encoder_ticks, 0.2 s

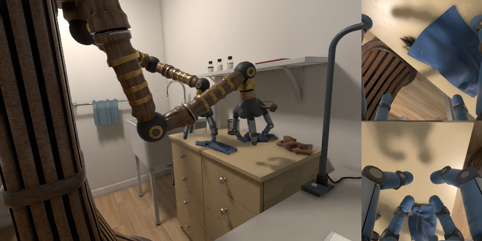R joints -34 15 44 110 -9 -110 -148, 635 -272 255, 17 0 -99, -69 71 -12, 48, tips 0 -34 178, 34 0 179, 0 34 178, -34 0 179. L joints 28 75 -113 95 77 -71 -108, 601 59 214, -9 1 -100, 100 0 -9, 195, tips 0 110 179, 111 0 178, 0 -109 179, -111 0 178. Torso joints 464. Base. Camera 0 -781 494, 48 86 -18, 86 -50 -7
1656,2217,2551,3297,1943,794,359,48,0,-34,178,34,0,179,0,34,178,-34,0,179,2371,2902,759,3132,2919,1242,816,195,0,110,179,111,0,178,0,-109,179,-111,0,178,464,0,0,2048

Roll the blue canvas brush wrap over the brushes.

1656,2217,2551,3297,1943,794,359,46,0,-32,178,32,0,179,0,32,178,-31,0,179,2371,2902,759,3132,2919,1242,816,195,0,107,179,107,0,178,0,-106,179,-107,0,179,464,0,0,2048
